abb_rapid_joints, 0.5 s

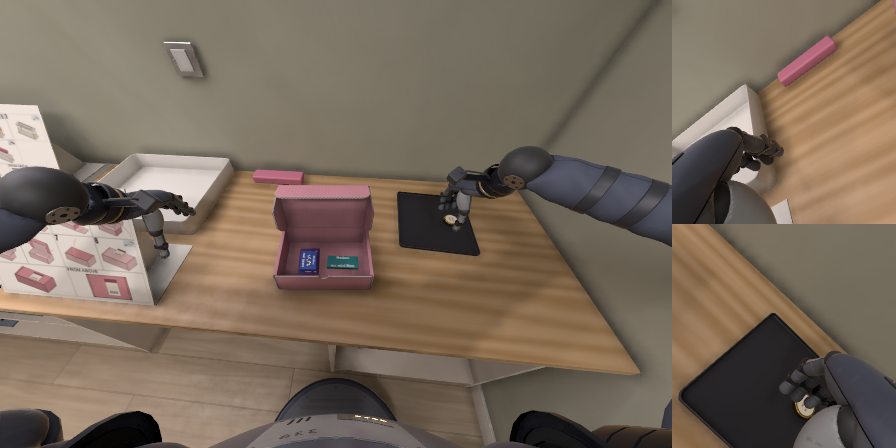R joints 93 67 -97 111 68 -63 48, 537 -302 944, -11 2 -99, 99 3 -11, 68, tips 15 5 124, 21 88 125, 4 88 126, -13 89 122, -27 87 110. L joints 47 88 -42 130 66 -67 45, 448 352 990, 0 0 -100, -100 0 0, 96, tips 15 12 123, 21 -106 124, 4 -106 125, -13 -107 121, -28 -105 102. Torso joints 666. Base. Head 0 49. Camera 129 0 1375, 66 0 -75, 0 -100 0
T_ROB_R: MoveAbsJ [92.9,67.3,-96.6,110.7,68.1,-62.9,48.0], vmax, fine, tool0;
T_ROB_R: g_MoveTo 68.4;
T_ROB_R: Set_thumb [14.9,4.9,124.2];
T_ROB_R: Set_index [20.7,88.2,125.1];
T_ROB_R: Set_middle [3.7,88.4,125.6];
T_ROB_R: Set_ring [-12.9,88.6,122.0];
T_ROB_R: Set_little [-26.7,86.9,109.8];
T_ROB_L: MoveAbsJ [46.8,88.4,-42.3,129.8,66.4,-66.8,45.3], vmax, fine, tool0;
T_ROB_L: g_MoveTo 96.0;
T_ROB_L: Set_thumb [15.1,12.4,122.9];
T_ROB_L: Set_index [21.3,-106.2,124.0];
T_ROB_L: Set_middle [4.3,-106.2,125.5];
T_ROB_L: Set_ring [-12.7,-106.6,121.2];
T_ROB_L: Set_little [-27.8,-104.9,101.9];
Set_torso [666.1];
Set_base [0.0,0.0,0.0];
Set_head [-0.1,48.6];

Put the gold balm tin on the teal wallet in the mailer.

T_ROB_R: MoveAbsJ [89.5,63.1,-95.4,93.8,66.4,-56.2,42.9], vmax, fine, tool0;
T_ROB_R: g_MoveTo 68.5;
T_ROB_R: Set_thumb [14.8,5.1,124.3];
T_ROB_R: Set_index [20.8,88.9,125.1];
T_ROB_R: Set_middle [3.6,88.9,125.5];
T_ROB_R: Set_ring [-12.8,88.8,122.0];
T_ROB_R: Set_little [-27.9,90.1,108.5];
T_ROB_L: MoveAbsJ [46.8,88.4,-42.3,129.8,66.3,-66.8,45.4], vmax, fine, tool0;
T_ROB_L: Set_thumb [14.9,12.3,122.9];
T_ROB_L: Set_index [21.2,-106.7,123.9];
T_ROB_L: Set_middle [4.3,-106.8,124.7];
T_ROB_L: Set_ring [-12.7,-106.4,121.2];
T_ROB_L: Set_little [-27.8,-104.9,102.0];
